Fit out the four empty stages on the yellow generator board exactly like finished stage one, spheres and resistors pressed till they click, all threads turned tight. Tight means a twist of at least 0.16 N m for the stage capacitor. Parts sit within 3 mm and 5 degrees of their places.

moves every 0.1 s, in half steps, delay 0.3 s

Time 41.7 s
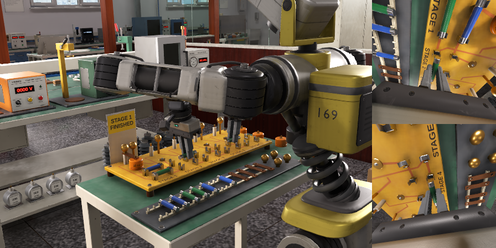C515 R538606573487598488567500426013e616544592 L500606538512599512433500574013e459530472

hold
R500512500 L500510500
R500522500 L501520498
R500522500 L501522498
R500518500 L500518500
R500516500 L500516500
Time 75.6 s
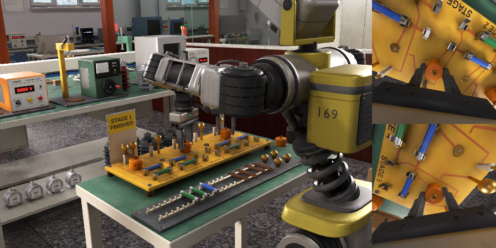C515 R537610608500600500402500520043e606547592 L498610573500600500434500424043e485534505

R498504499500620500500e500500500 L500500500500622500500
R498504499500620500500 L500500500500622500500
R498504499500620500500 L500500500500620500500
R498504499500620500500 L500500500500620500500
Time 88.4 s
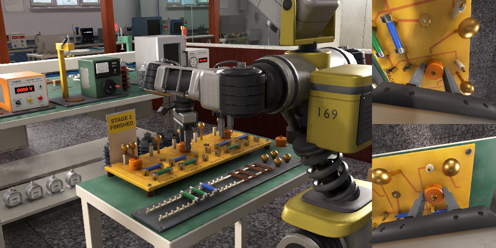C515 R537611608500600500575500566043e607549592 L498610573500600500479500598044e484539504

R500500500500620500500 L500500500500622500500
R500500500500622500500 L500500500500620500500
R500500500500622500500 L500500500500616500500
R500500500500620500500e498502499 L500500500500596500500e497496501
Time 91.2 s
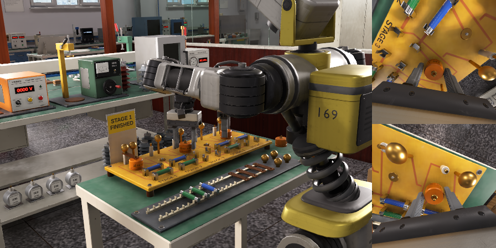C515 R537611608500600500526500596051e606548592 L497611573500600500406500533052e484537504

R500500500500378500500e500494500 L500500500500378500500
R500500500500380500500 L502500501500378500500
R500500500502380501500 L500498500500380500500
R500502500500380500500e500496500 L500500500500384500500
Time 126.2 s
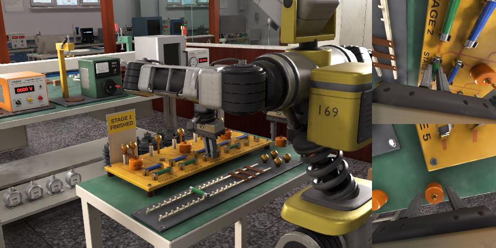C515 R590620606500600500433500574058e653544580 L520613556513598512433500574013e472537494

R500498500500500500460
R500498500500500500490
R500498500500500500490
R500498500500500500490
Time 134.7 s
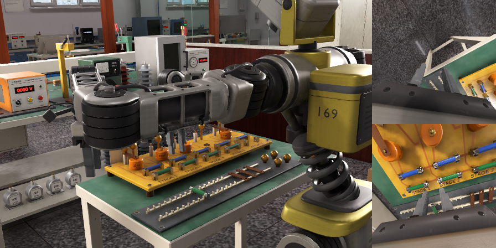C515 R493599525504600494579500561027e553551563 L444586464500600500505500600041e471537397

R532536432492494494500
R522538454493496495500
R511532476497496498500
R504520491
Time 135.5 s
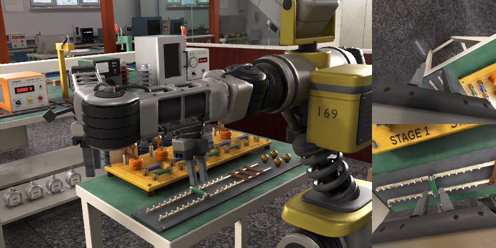C515 R507611497512599487574500567027e551562555 L444586464500600500505500600041e471537397

hold
R500512500
R501524498
R501530498
R500528500
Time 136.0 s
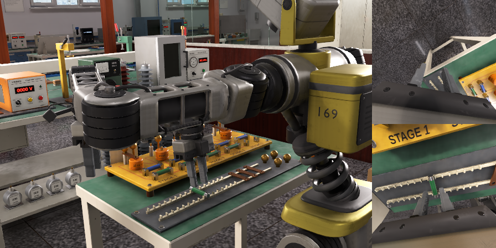C515 R507611497511599487574500567027e551562555 L444586464500600500505500600041e471537397

R500520500
R500512500
R500508500
hold
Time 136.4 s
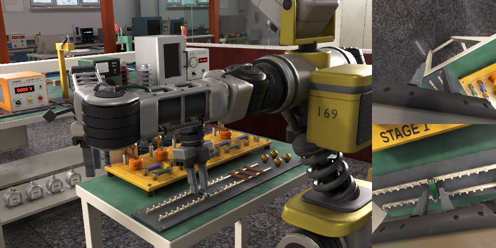C515 R507617497512599487574500567027e552565554 L444586464500600500505500600041e471537397

R500502500
R500500500500500500473
hold
R500500500
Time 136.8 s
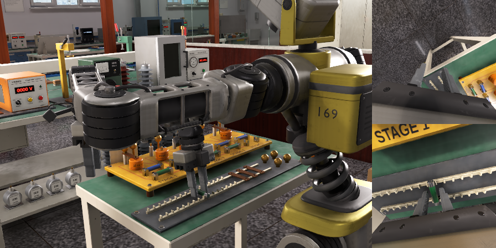C515 R507619497511599487574500567027e552565554 L444586464500600500505500600041e471537397

hold
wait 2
R500484500 L515502510500504500488
R502468504500502500500e496480509 L533502523500510500500
R514456522500512500500 L555504536500516500500
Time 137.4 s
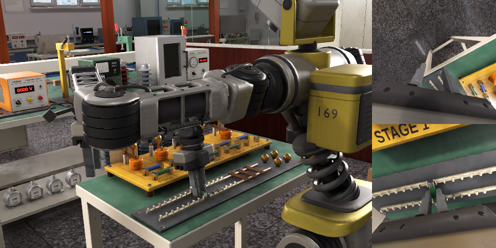C515 R507619497512599487574500567013e552565554 L444586464500600500505500600041e471537397

R524452546500522500500 L572506547500518500500
R539456571498532499500 L588508559500520500500
R549464587498542499500 L598510565500520500500e467476555
R553474595501546498500 L603510569501520498500e462466573
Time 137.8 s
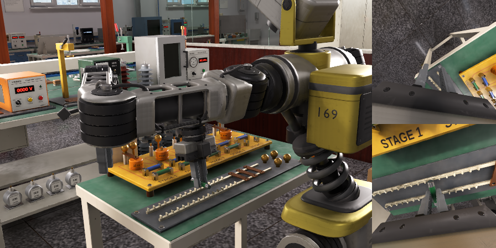C515 R508613498511599487576500565013e553563557 L451587468500600500512500599029e469537399

R555480596501546498500 L604510572501522498500e458468593
R554486598501546498500 L603514569500522500500e461468609
R554488598500546500500 L605514570501520498500e468472624
R556490599500546500500 L603514569501520498500e479474636
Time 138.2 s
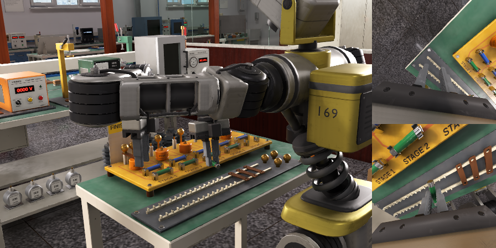C515 R519605518506599484593500537013e566561573 L473589484500600500528500596029e462532410

R556492599498546499500 L605514570501520498500
R556496599499544497500 L604518572501520498500
R554496601501544498500 L604520572501520498500
R553496600501546498500 L602522570501522498500
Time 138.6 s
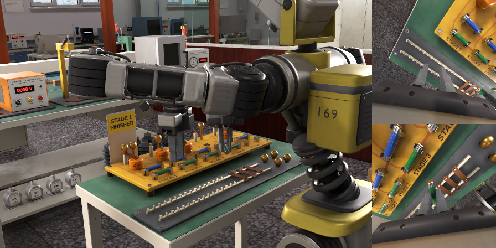C515 R529602537500598483600501507013e588560585 L493592497500600499541501591029e455526436

R556500599500546500500 L602524570503522499500
R556502599500546500500 L602528570503520499500e564510629
R554506598500546500500e585478493 L599532568501520498500
R548508592500546500500e573478489 L589538564500520500500
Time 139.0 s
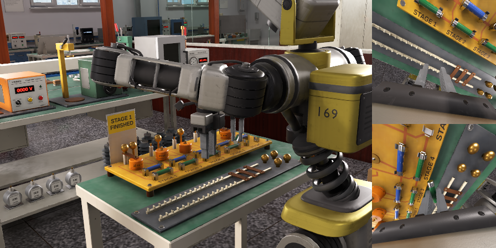C515 R542601561495598483595500470013e611558590 L517597513500600499557501582029e459525469

R543510583501544498500e561480489 L576542555500520500500
R535514565501536498500e541492490 L556544539503518499500
R528516548503528499500 L537542528503514499500
R515516527502518501500 L519532515
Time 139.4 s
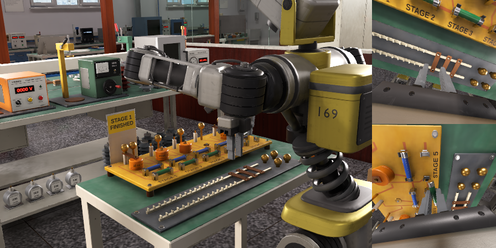C515 R553602581489598486580500439013e629554589 L537604527499600499568501573029e473529494

R507514515500508500500 L507522507
R501508506 L501512503501502498500
L499504502
R500500500
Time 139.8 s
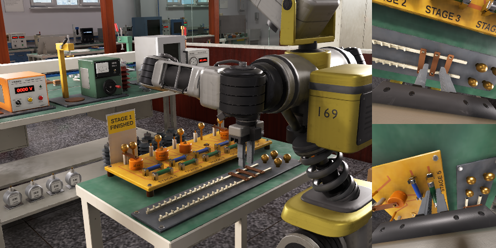C515 R558606590487598488567500426013e636552587 L544612531499600500574501567029e482535503

hold
hold
R500510500 L499512502
R500520500 L499522502
R501522498 L500526500
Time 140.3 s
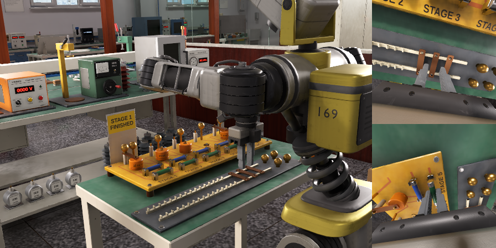C515 R558606591487598488567500426013e636553587 L544613532500600500575500567029e482536503

R500518500 L500522500
R500516500 L500518500
R500518500 L500512500
R500520500 L500508500
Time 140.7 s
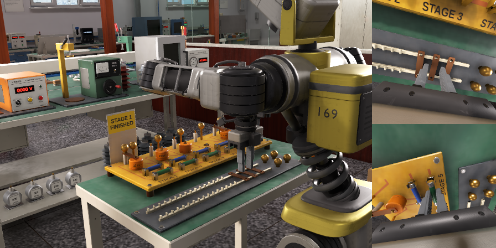C515 R558610591487598488567500426013e636554586 L544617532500600500574500567029e482538503

R500526500
R500522500
hold
R500510500
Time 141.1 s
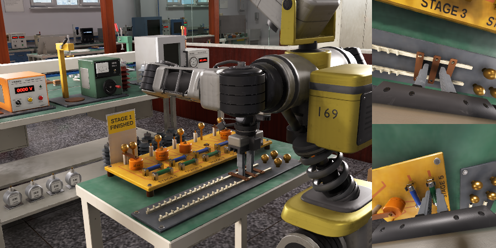C515 R558612591487598488567500426013e636555586 L544619532500600500574500567029e482540503

R500504500 L499500502500500500472
R500502500
hold
hold
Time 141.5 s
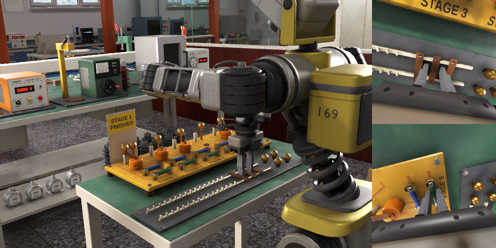C515 R558613591487598488567500426013e636555586 L544620532500600500574500567028e483540503

hold
hold
R500502500500500500512
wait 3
R500488500 L500492500
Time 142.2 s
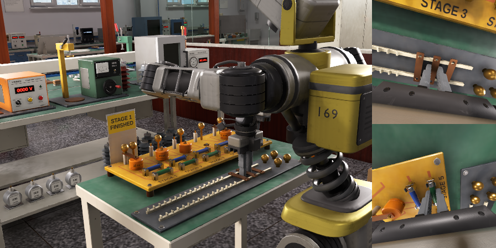C515 R558613591487598488567500426021e636555586 L544620532500600500574500567016e482540503

R500470500 L500478500
R512460496500488500500 L493458507
R534460489501466498500 L480440518
R557468484504440498534 L461434536
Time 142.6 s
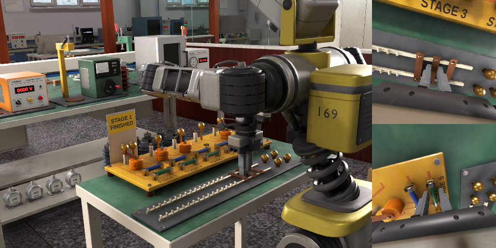C515 R558612591487598488567500426025e636555586 L544619532500600500574500567016e482539503

R575478479507416497500 L439440557
R586486477507402497500 L424452571
R590492475507396497500 L418462577
R590496475508396498500 L415472577
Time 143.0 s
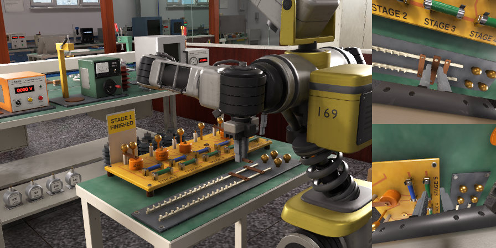C515 R565604589491599487583500444045e641551585 L540608536500600501574500567016e479533501

R589500476507396500500 L412480578
R588502478506396502500 L413486581
R586506477505396503500 L413492581
R581512478505396503500 L417498579
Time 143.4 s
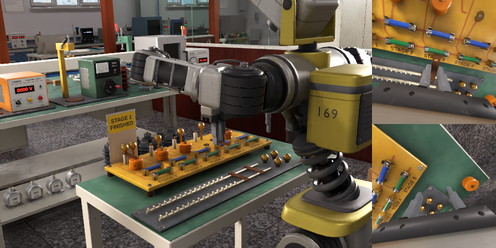C515 R584602584501600491599501515059e654544579 L522599551500600500574500567016e476530498

R572516479504398505500e557450428 L424504571
R559518485503408507500 L436512561
R542522488501424506500 L451518546
R527522492501448503500 L468520532
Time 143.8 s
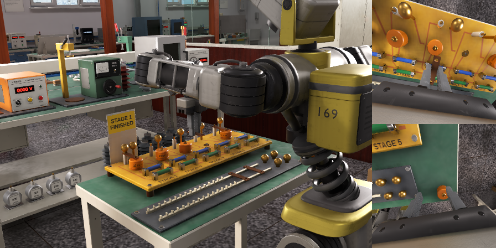C515 R600603579503600496568500573059e669533566 L506597566501600500574500567016e480533501

R512516496501472503500 L483520517
R506510499500490500500 L494514508
hold
R500502500500500500500
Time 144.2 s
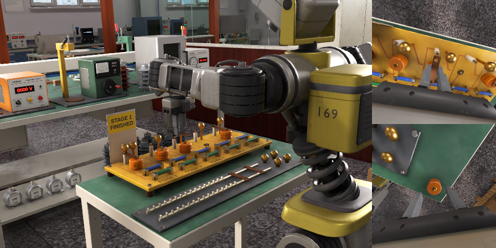C515 R612608576500600500510500599059e675526555 L493600578501600500574500567016e487537507

hold
hold
hold
R500516500 L500508500
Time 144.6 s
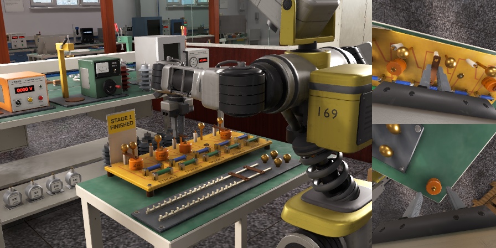C515 R612609576500600500505500600059e675526555 L492602579500600500574500567016e488538507

R500534500 L501514498
R500540500 L502518501
R500536500 L500514500
R500528500 L500512500
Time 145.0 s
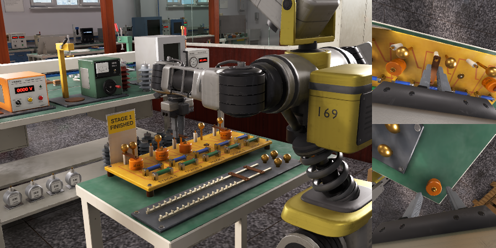C515 R612611576500600500505500600059e675526556 L492603579500600500574500567016e488538507

R500518500 L500512500
R500510500 L500510500
R500506500 L500506500
hold
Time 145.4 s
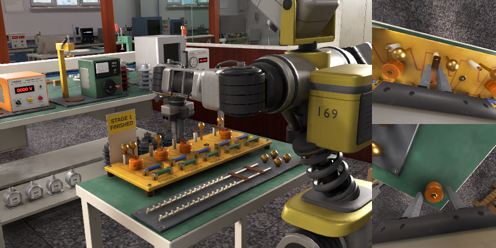C515 R612618576500600500505500600059e673528559 L492606579500600500574500567016e488540508

hold
R500500500500500500460
R500500500500500500460
R500500500500500500460
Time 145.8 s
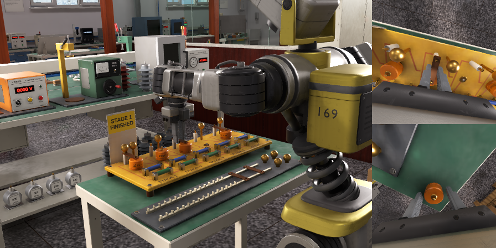C515 R612620576500600500505500600059e673529560 L492607579500600500574500567016e489541508

R500500500500500500490
R500500500500500500490
R500500500500500500490
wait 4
L500500500500500500510
hold
hold
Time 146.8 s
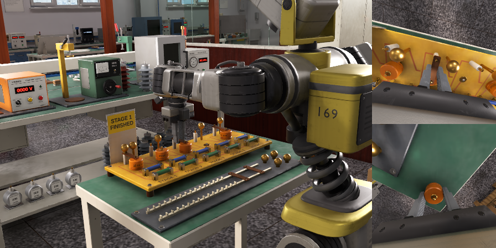C515 R612620576500600500505500600043e673529560 L492607579500600500574500567016e489541508

hold
R500492500 L500490500
R500480500 L500472500
R487464501500490500500 L498460499500488500500
R465448505500474500500 L499462497500468500500
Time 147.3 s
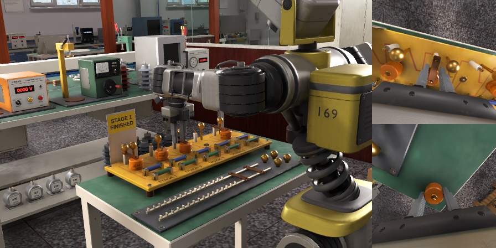C515 R612619576500600500505500600043e673529560 L492607579500600500574500567026e489541508

R434446511500456500500 L497464493500444500533
R409454515500440500500 L494464488500422500500
R394464519500430500500 L489464485500410500500
R388472518500428500500 L487468476498406499500
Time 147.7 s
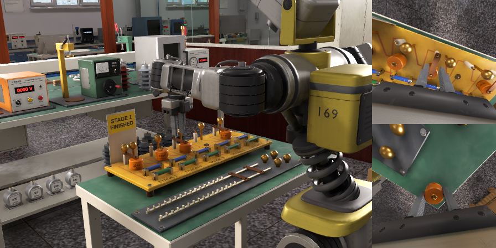C515 R607611577500600500493500600043e673529560 L492599579500600500563500578028e488537507

R387480517500428500500 L483476469498406499500
R385482518502426501500e390550568 L479484464500406500500
R384486520502426501500e387534558 L476492464500406500500e463478465
R385488518502428501500 L477498462500406500500
